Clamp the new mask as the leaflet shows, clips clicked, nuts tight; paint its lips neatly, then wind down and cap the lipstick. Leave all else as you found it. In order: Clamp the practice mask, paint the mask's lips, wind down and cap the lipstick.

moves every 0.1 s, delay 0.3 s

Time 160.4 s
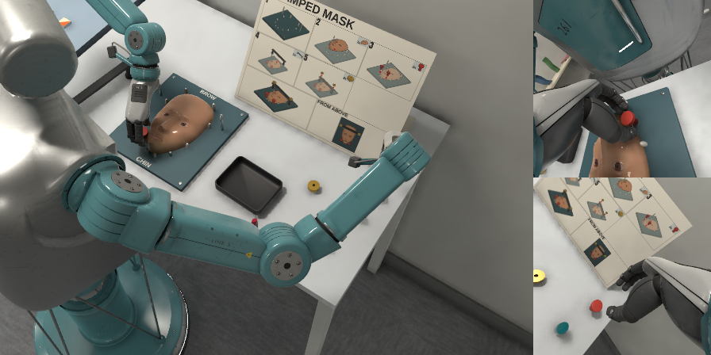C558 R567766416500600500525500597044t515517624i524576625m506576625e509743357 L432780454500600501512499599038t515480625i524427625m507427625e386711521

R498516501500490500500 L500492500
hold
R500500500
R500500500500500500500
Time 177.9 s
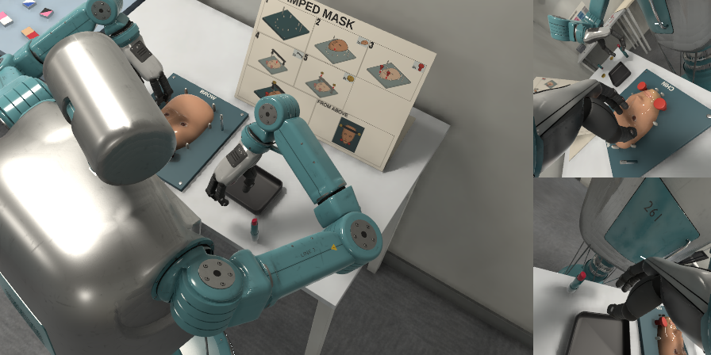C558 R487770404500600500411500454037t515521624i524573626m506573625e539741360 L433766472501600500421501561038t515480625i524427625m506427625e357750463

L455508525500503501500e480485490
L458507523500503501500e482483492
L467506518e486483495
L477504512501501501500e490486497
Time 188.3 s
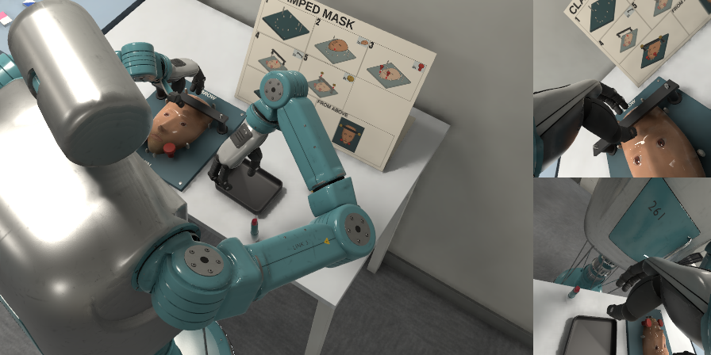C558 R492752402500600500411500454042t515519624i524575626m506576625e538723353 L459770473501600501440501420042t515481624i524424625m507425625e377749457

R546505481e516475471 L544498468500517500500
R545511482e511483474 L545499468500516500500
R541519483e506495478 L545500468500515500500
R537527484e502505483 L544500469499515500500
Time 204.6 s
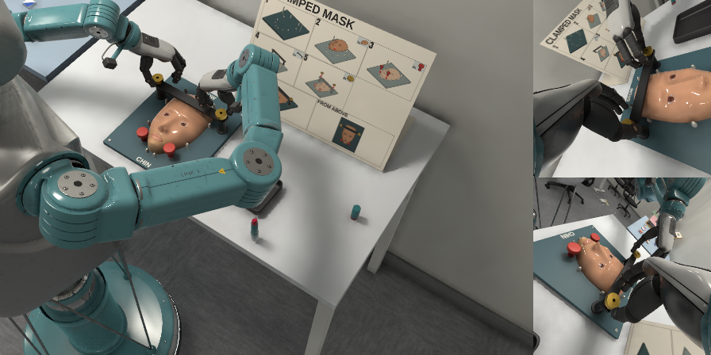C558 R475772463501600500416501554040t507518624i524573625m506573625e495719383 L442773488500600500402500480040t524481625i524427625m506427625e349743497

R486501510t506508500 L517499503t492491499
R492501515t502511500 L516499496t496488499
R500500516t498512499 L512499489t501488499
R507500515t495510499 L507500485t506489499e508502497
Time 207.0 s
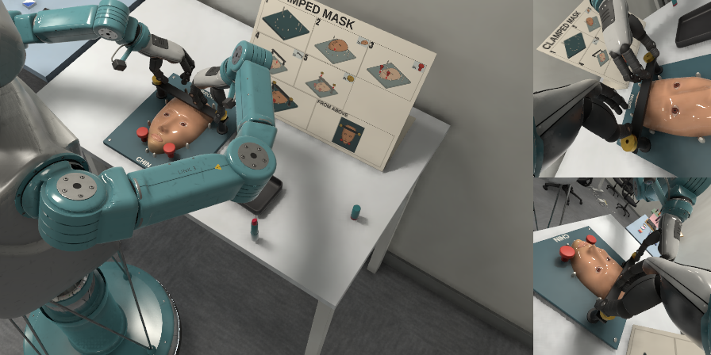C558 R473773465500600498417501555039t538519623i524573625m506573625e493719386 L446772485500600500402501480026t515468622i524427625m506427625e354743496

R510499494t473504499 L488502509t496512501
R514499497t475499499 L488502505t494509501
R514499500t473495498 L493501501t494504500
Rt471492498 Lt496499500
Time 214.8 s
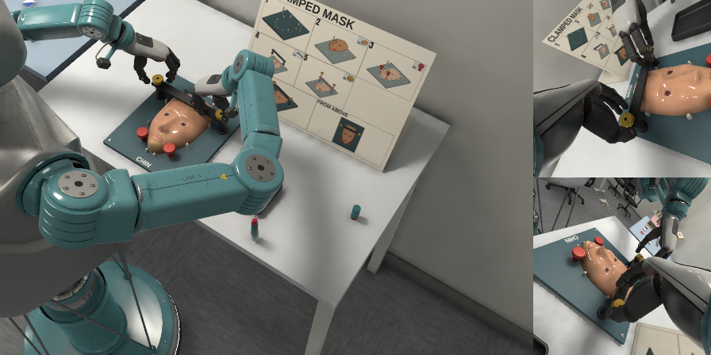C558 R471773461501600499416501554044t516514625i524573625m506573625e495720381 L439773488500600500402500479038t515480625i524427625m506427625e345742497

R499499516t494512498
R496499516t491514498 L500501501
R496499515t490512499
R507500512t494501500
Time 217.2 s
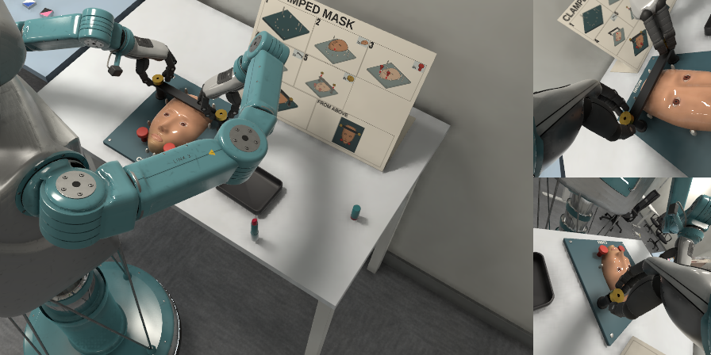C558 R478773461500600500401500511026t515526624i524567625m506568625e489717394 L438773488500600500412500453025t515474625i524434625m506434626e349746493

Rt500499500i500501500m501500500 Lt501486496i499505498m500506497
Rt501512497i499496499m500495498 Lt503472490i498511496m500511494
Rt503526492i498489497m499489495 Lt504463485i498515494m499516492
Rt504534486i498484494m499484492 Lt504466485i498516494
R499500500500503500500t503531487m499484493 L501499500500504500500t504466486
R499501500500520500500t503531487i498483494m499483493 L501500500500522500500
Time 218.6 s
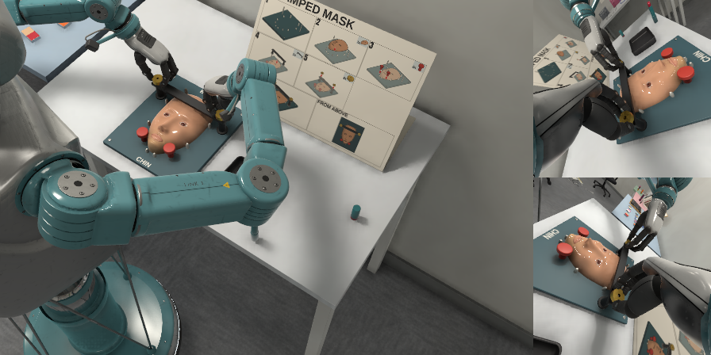C558 R478773461501600499446501584016t509532623i525562625m506563625e499720370 L438773488499600501411499546018t515470624i525437625m505438625e349734504

R503500501500550499500 L500500499500552500500
R500500500500550499500t517531486i497485494 L500500499500553501500
R498500500500550500500t518530487i497483493m499487494 L500500499500554501500
R495499501501550500500t518527488i497482493m499492497e479517532 L500499499500541500500e536484493
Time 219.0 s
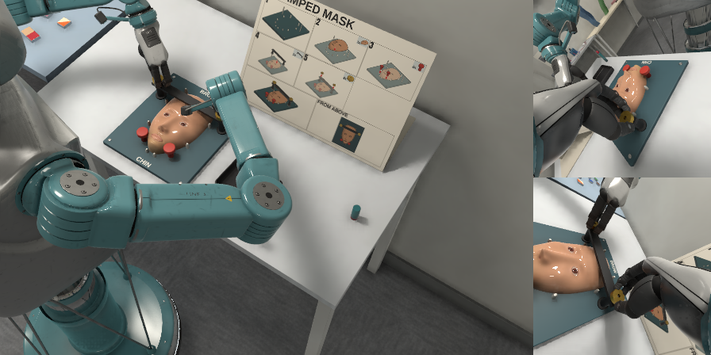C558 R478773461500600499501501600015t506532623i524562625m506563625e499723367 L438773488500600500456500590018t515470624i525437625m505438625e361731504

R494499503500550500500t511528488i497482494m499491497e476514538 L499499499501519500500i496517493m500513494
R493498503500538499500
R492498504500517500500i497484495m500494498
Rt513520491i496483494m500491496 L499499500500500500500
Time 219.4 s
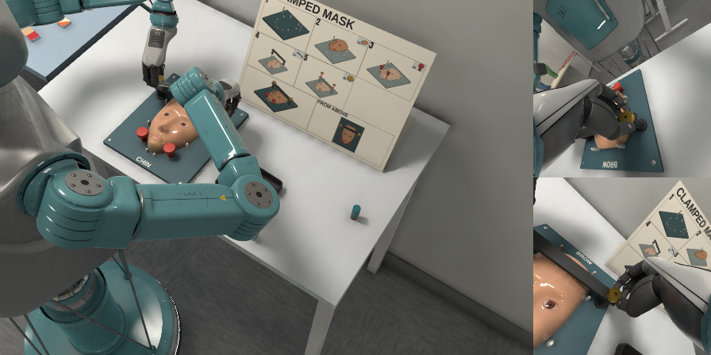C558 R480773460500600500567500574004t506539621i525563625m506552620e492731375 L439773488500600499525501597017t516470624i525437625m505439624e380725501

R493501502499500500500m499488494 Lt502473490i499514496m501508497
Ri497483493m498487493 Lt502476491i499512496m501507497
Rt512516493i497482493m498486493 Lt502475491i499513496m500508497
L499500499500514500500t502471488i498515494m499511495e511489499
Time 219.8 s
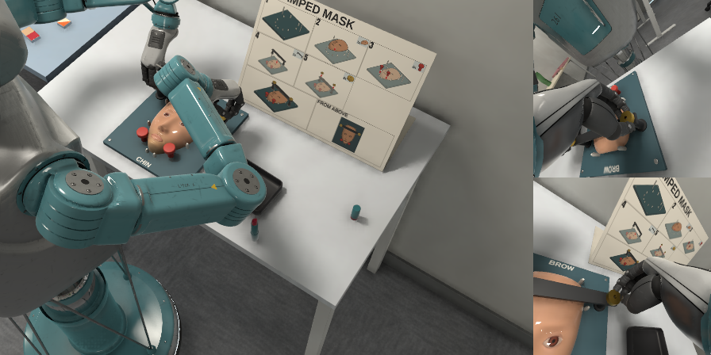C558 R480773460501600501588499547000t506551617i523558625m507555624e487733382 L439773488500600500529500596018t516470624i523437625m505439624e381724501

Rm500484492 L499500499500536500500t503468486i497517493m499512494e526474497
Rm500483491 L499499500500536500500t503466485m500513494e526474496
Rt513517492 L499499500500519500500
Lt503467486i497518494
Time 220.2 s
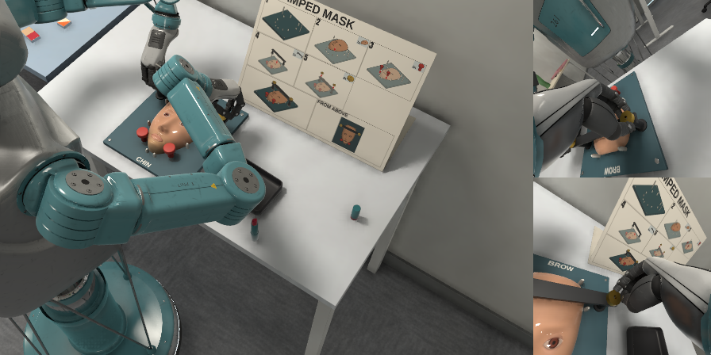C558 R480773461501600500589499546000t505552617i523558625m505556625e487733382 L439773488500600500536500593018t516470624i524437625m506439625e382723501

Ri497481493 Lt502474490i498514495m499509496
R493501502i497481492
Rt512517492m495483491 Lt501487496i499507498m500504498
Lt500499500i499500500m501500500e501495501
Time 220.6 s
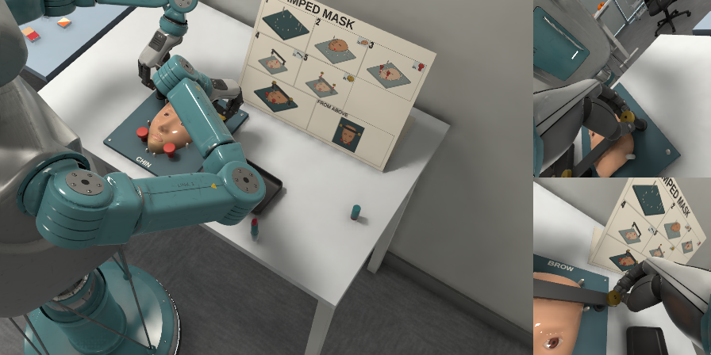C558 R480773461501600500589498546000t506552617i523558625m509556626e487733382 L439773488500600500564500577018t516470624i524437625m507439625e389716500

Lt500501500i500499500m501499500
Rt513518491i498481492m495482490 Lt500501500i500498500m500499500
Lt500501500i500498500m500498500
Lt500502500i500497500m500497500
Rt513518491 Lt499507500i500493500m500491500
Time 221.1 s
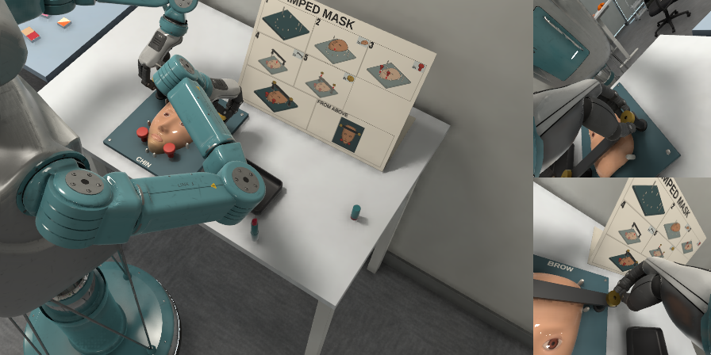C558 R480773461501600501589498546000t506552618i522557626m510556626e487733382 L439773488500600500564500577021t516472625i524435625m506437625e389715500

Rm499481489 Li500495500
Lt499504500
hold
Lt500499500
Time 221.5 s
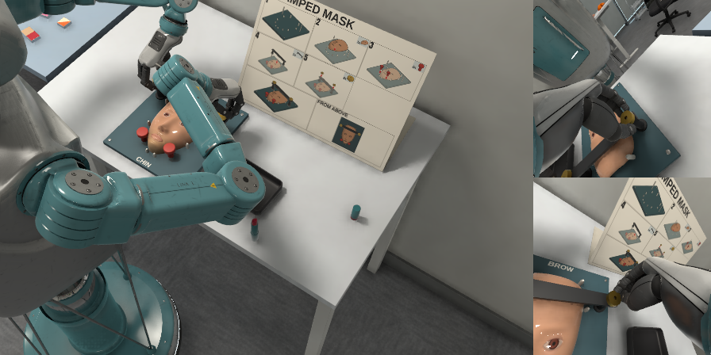C558 R480773461501600501589498546000t505553618i522557626m506557626e487733382 L439773488500600500564500577031t515477625i524430625m506431625e389715500

hold
Le501496502
hold
L499500501500486500500
L499500501500464500500
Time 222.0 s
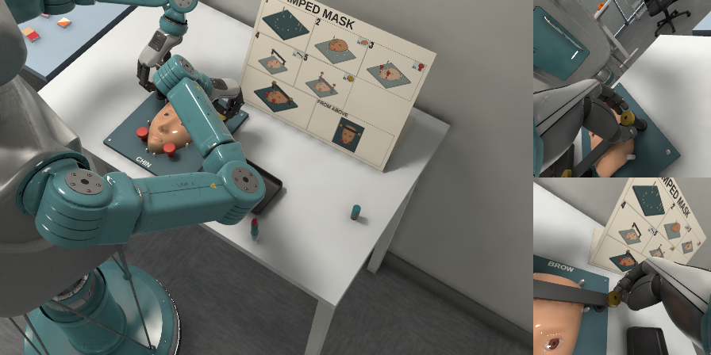C558 R480773461501600501589498546000t505553618i522557626m507556626e487733382 L439773488500600500564500577036t515479625i524428625m506428625e389714500

L498501501500449500500
L498500500500445500500
L499500500500444499500
L499500501500444499500
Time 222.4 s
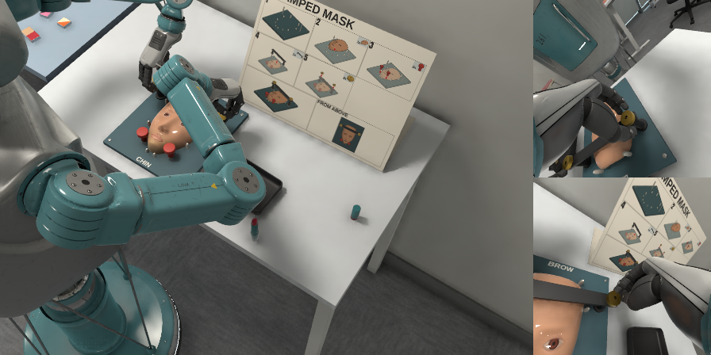C558 R480773461501600501589498546000t505553618i522557626m507556626e487733383 L439773488500600501544500590036t515478625i524428625m506428625e384715503

L499499500499459499500
L499499500499481499500
L500500500499495499500
Lt500499500
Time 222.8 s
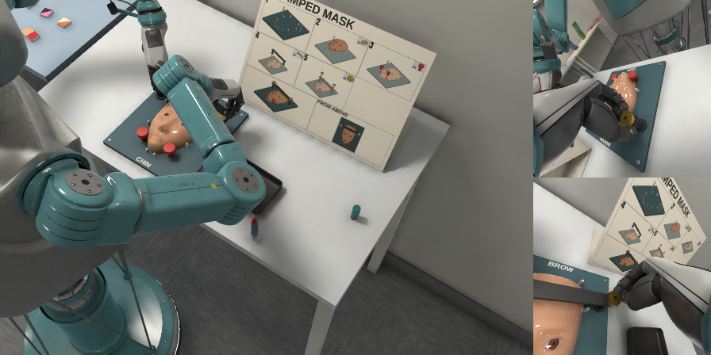C558 R480773461501600501589498546000t505553618i522557626m507556626e487733382 L439773488499600501465498594036t515478625i524428625m506428625e364719509

Lt500494500i500505500m500504500
hold
Lt500495500i500505500m500504500
Lt500500499i500505500m500504500
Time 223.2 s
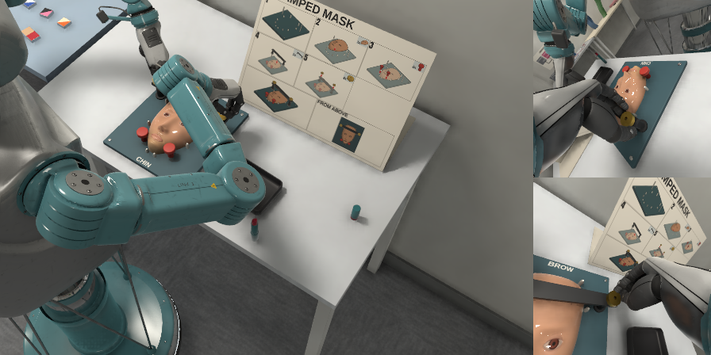C558 R480773461501600501589498546000t505553618i522557626m507556626e487733382 L439773488500600500450500587035t515478625i524428625m506428625e359720510

Li500505500m500504500
Li500505500m500504500
Lt500501500i500501500m500504500
Lm500504501
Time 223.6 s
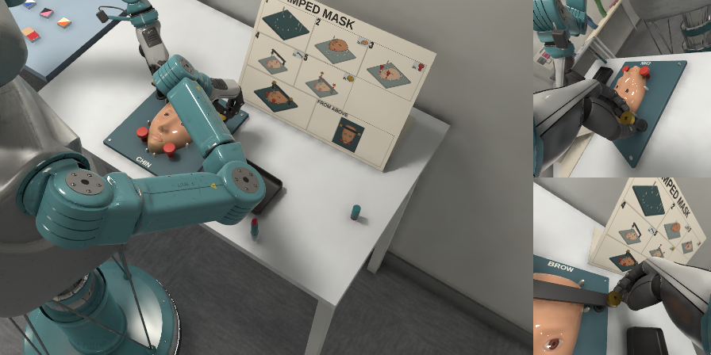C558 R480773461501600501589498546000t505553618i522557626m507556626e487733382 L439773488500600500450500587026t515474625i524434625m506432625e359720510

Lm500504500
Lt500494499i499505499m500502499
Lt502482495i498511497m500507496
Lt502476493i498513496m499510495
L498500501500514500500
L499500501501535500500t502477493i498513495m499511495e533495495
L499500500501550500500t502479493
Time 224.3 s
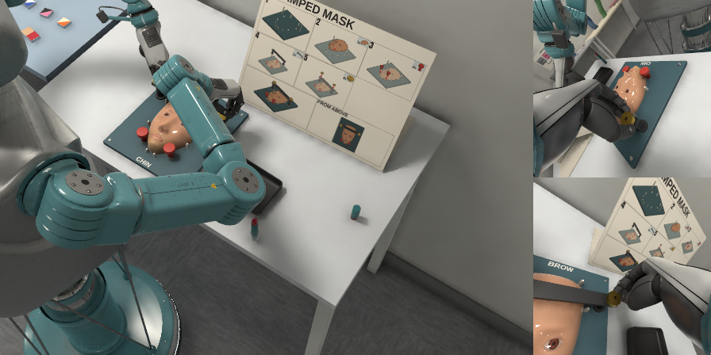C558 R480773461501600501589498546000t505553618i522557626m507556626e487733383 L439773488500600500450500587021t515474624i524438625m506438625e359720510

L499500500500554500500t502477492i498514495m500512495
L499499500500541501500t502474490i497516494m500513494
L499499500500519501500t502471489i497518494m500514494
L499499501500505500500t501473490i497517494m500513494
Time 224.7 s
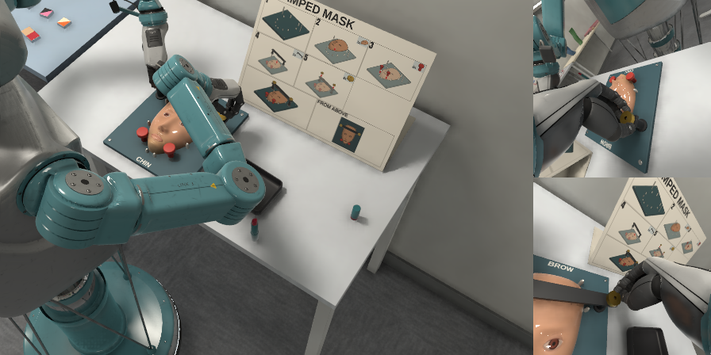C558 R480773461501600501589498546000t505553618i522557626m507556626e487733382 L439773488500600501491499600019t516472624i524438625m505439625e370718508

Lt501471489m500514494
Lt501469487i496518492m500514493
hold
L499500501501514500500i496518493
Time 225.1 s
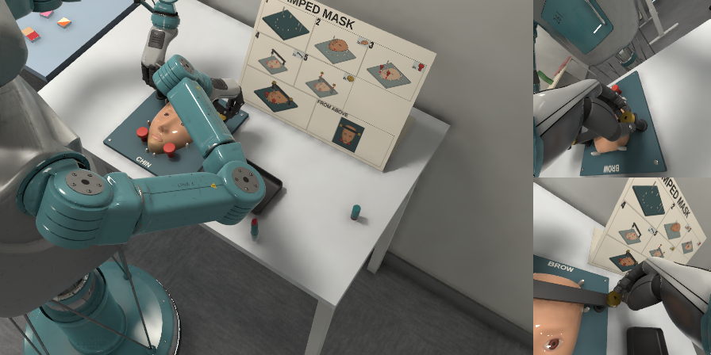C558 R480773461501600501589498546000t505553618i522557626m507556626e487733382 L439773488500600500528500596018t517471624i525438626m506439625e380717504

L499500501501535500500e527491488
L499500500500550500500e535482485
L499500500500554500500e534475486
L499499501500541500500
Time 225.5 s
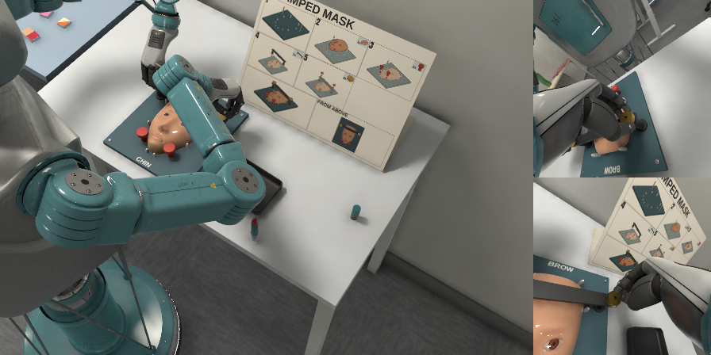C558 R480773461502600501589498546000t505553618i522557626m507557626e487733382 L439773488500600500535500594018t517471624i525438625m506439625e382717503

L499499501501520500500t496470488e510489495
hold
hold
R493501501499498501500 L500500502500499500500t496472489m499513494
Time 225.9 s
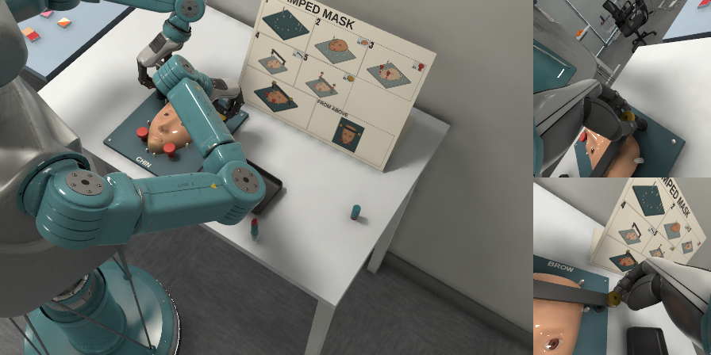C558 R480773461501600501589498546000t505553618i522557626m507557626e487733383 L439773488500600500587500549017t521471623i525438626m506440624e395709498

R493501501499494501500t512513494i499484493m498485491 L500499502500496500500t496486496i498509497m500506498
R493501501499491501500t508495502i501498498m499498496 L499499501500493499500t500501500i500499500m501500500
Rt504475505i501511500m501511498 Lm501499500
Rt506472506i501515500m502513499 Lt500501500i500499500m500499500
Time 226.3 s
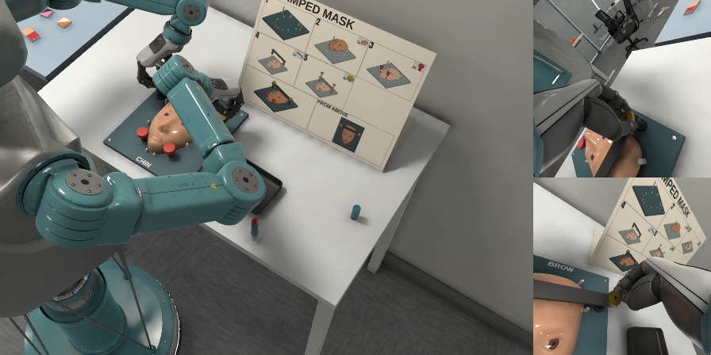C558 R480773461501600501589498546000t505553618i522557626m507557626e487733382 L439773488499600500588501547017t521471624i525438626m506439624e395708497

R493501501499498501500t506467507i500515500m501512500 Lt500502500i500498500m500499500
Rt510467507i500507500 L500500501500499500500t500503500i500497500m500498500
Rt513471505 Lt497508500i499492499m500491499
Rt515480502 Lt496505500m500490499
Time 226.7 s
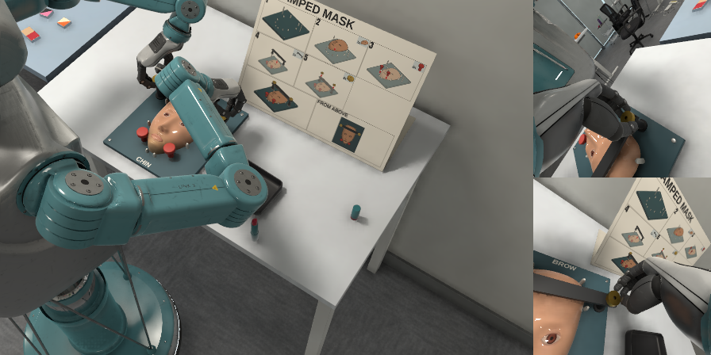C558 R480772461501600501585498552011t504542619i524568626m506567625e488732381 L439773488500600500585500553022t521473624i525436626m506437625e394708498

Rt504500500 Lt495503501m500492500
Rt499509500 Lt497500500i499499500m500498500
Lt498499500
R500500499 Lm500501501
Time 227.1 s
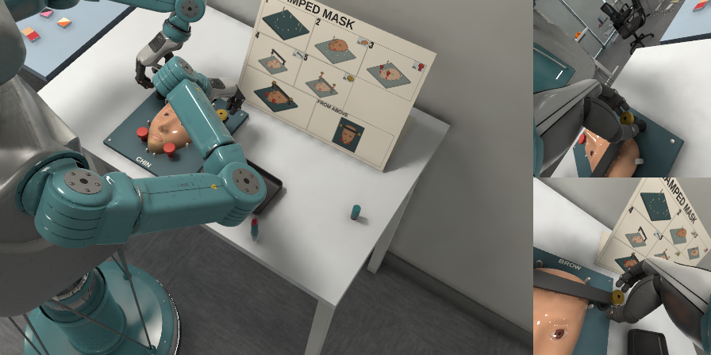C558 R478773461500600500585499553045t517512625i524573626m506572625e488733381 L438773488500600500585500553034t519479624i525429625m506430625e395708498

Rt499503500
Lt499500500
hold
hold
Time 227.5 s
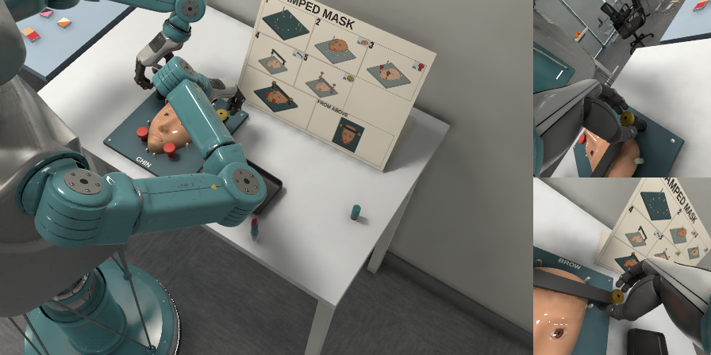C558 R478773461500600500585500553037t516520625i524572626m506572625e488733381 L439773488500600500585500553036t516478624i524428625m507427625e395708498

R501490499t500498500i500502500m500502500 L500495500
R503479496498500503500 L500489500
R511475485489498514500 L500486500
R519478473481496525500 L500488500e499489503
R524481465480494534500 L500493500
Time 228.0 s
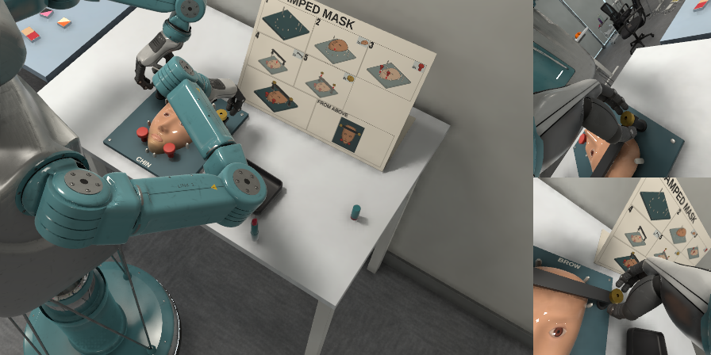C558 R478770460500600500585500553037t515521625i524573626m506573625e489731381 L439772488500600500585500553036t515478624i524428625m507428626e394708498

R526485459483493540500e520479476
R527489456491493544500e518485466
R528492454500495545500
R528498451510498543500
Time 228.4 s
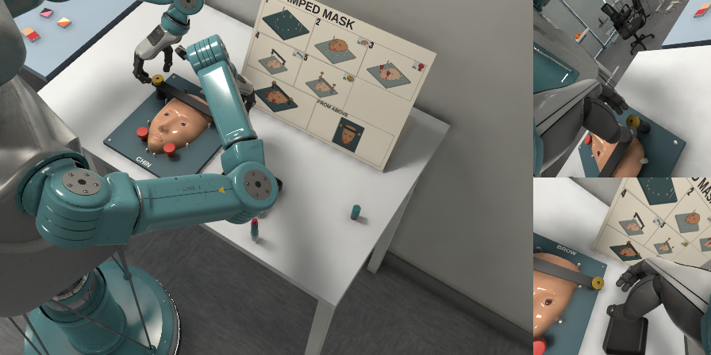C558 R485761447463590475572544553040t515519625i524574626m506574625e496724374 L438768488500600500585500553036t515478624i524428625m507428626e394705499

R528503449518502540500
R527507447526507535500
R525510448531511529500
R524514448534516520500
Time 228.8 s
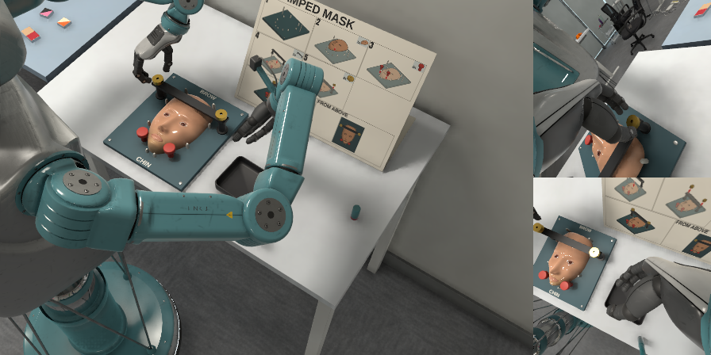C558 R493757430423557472534574558040t515519625i524574626m506574625e499724361 L438768488500600500585500553036t515478624i524428625m507428626e394705499

R522518449536521513500
R520521450535525506500
R518524452533527500500
R515524460527525496500
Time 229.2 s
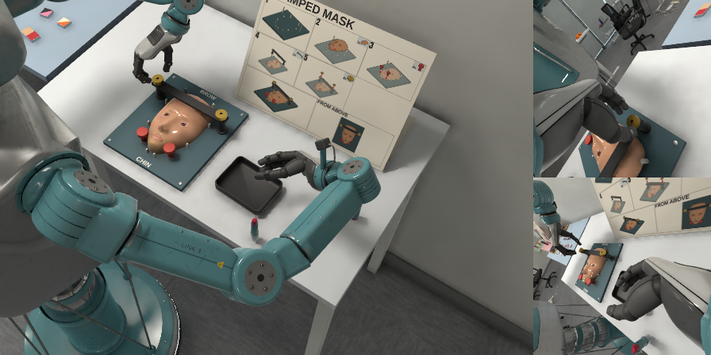C558 R503760409403525504517552584040t515519625i524574626m506574625e493733338 L438768488500600500585500553036t515478624i524428625m507428626e394705499

R511521470520520495500
R505513484511511497500
R500506496503504499500
R499501501
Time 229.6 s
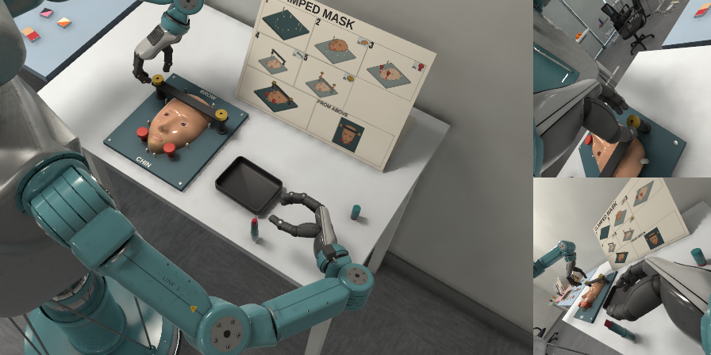C558 R513769390415511551552506585040t515519625i524574626m506574625e477744321 L438768488500600500585500553036t515478624i524428625m507428626e394705499

hold
hold
hold
R499500501
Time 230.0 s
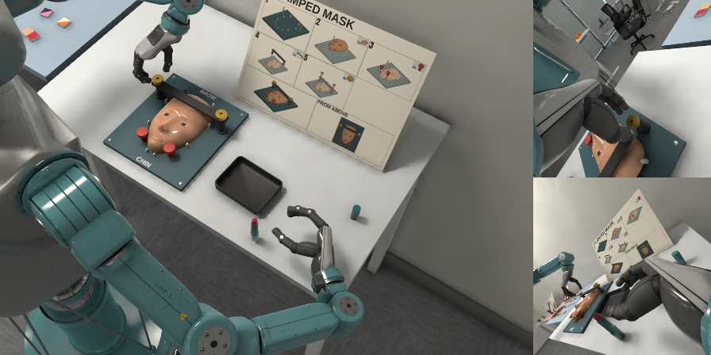C558 R513772387419509558558500582040t515519625i524574626m506574625e476745320 L438768488500600500585500553036t515478624i524428625m507428626e394705499

hold
hold
hold
R492505498
R483510495
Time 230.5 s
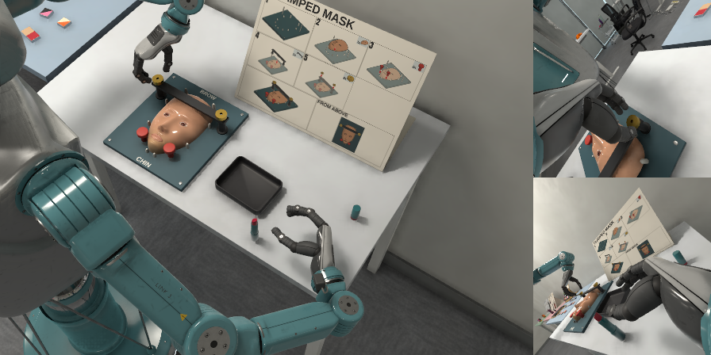C558 R513771388419509557558500582040t515519625i524574626m506574625e476745320 L438768488500600500585500553036t515478624i524428625m507428626e394705499

R478513493501500501500
R478512494t500504500i500496500m500497500
R481510499t500505499i500497499m500498499
R484508504t501514497i499493498m500494498
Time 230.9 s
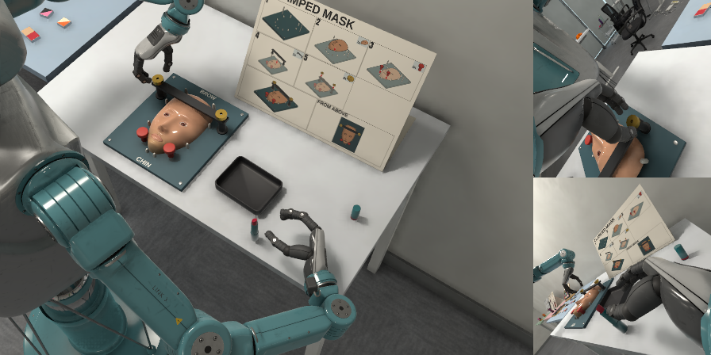C558 R507775386419509557558500582040t515519625i524574626m506574625e471746317 L438768488500600500585500553036t515478624i524428625m507428626e394705499

R486507507t500503500i500498500m500499500
R488505508t500508498i500496499m500496499
R493503505t499495501i501501501m500501501
R497501502m500500501
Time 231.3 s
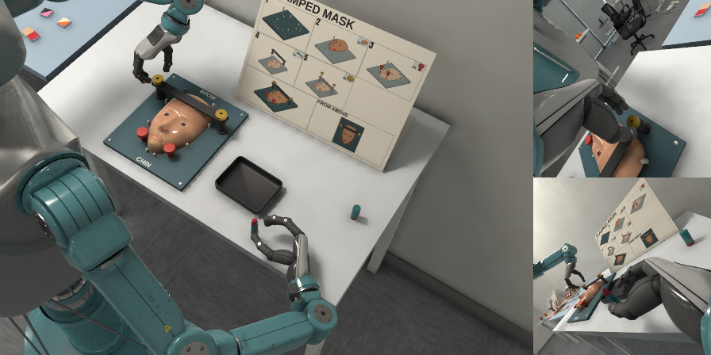C558 R501778386419508557558500582027t516528623i523569624m506570624e467748315 L438768488500600500585500553036t515478624i524428625m507428626e394705499

hold
hold
Rt500502500i500497500m500497500
Ri500498500m500498499
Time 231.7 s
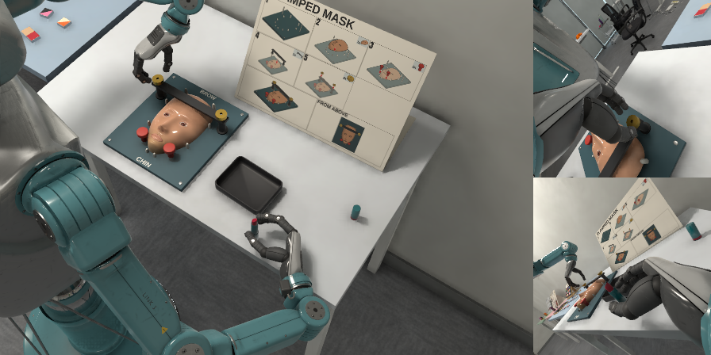C558 R498779388418508557557500582029t515525624i524569625m506570625e465749315 L438768488500600500585500553036t515478624i524428625m507428626e394705499

Rt501508498i499496499m500496498
Rt500501500i500499500m500499500
Rt501505499i499497499m500497499
Rt500497501i500500501m500500501
Rt500501501i500496501m500496501
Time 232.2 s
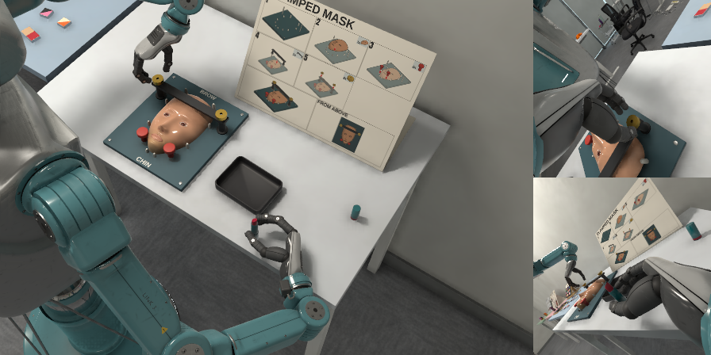C558 R498779388418508557557500582023t515529623i524567625m506567624e465749315 L438768488500600500585500553036t515478624i524428625m507428626e394705499

Rt500501501m500497501
Rt500503501i500494500m500495500
Rt500504500i500495499m500495500
Rt500504500
Rt500507498i500495499m500497499
Rt501513496i499493498m500495497
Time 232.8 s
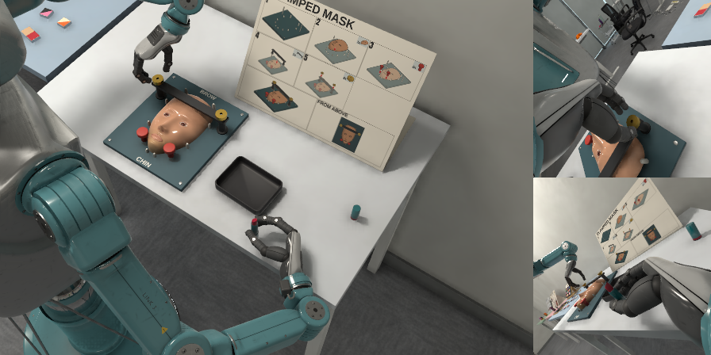C558 R498779388418508557557500582016t516531625i524561626m506562625e465749315 L438768488500600500585500553036t515478624i524428625m507428626e394705499

Rt501515495i499492498m500494497
Rt501512496
hold
Rt501510497
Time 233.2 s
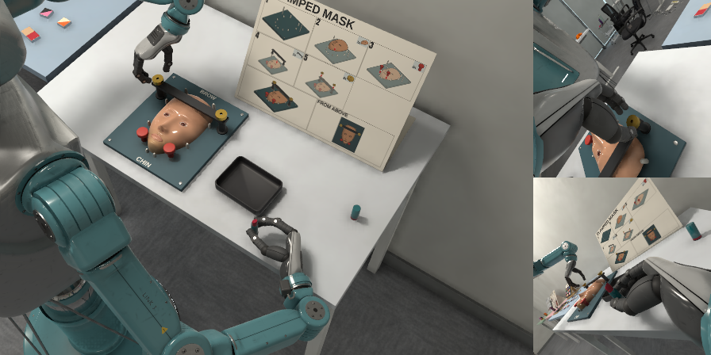C558 R498779388418508557557500582010t516534624i524558625m506559625e465749315 L438768488500600500585500553036t515478624i524428625m507428626e394705499

Rt501509497i499494498m499495498
Ri499495498m499496498
R500498500t501507498m500496499 L501499499500499500500i500499500m500501499
R500489500i499496499m500497499 L502497494500493501500i500501500
